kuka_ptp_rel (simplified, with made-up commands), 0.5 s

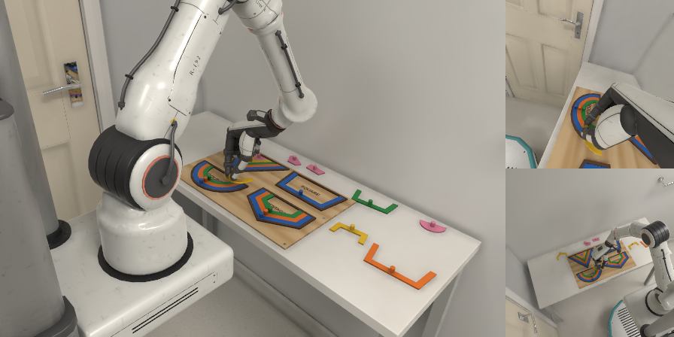R joints -7 31 114 36 64 -123, 466 213 69, -32 6 -94, 19 98 0, 0, tips 21 52 177, 23 79 179, 9 64 89, -14 61 80, -32 59 72. Torso joints 551. Base. Camera -235 -553 690, 62 60 -51, 71 -70 3

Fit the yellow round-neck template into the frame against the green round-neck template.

PTP_REL {A1 -8.60, A2 4.03, A3 -3.30, A4 8.15, A5 -6.43, A6 4.53}
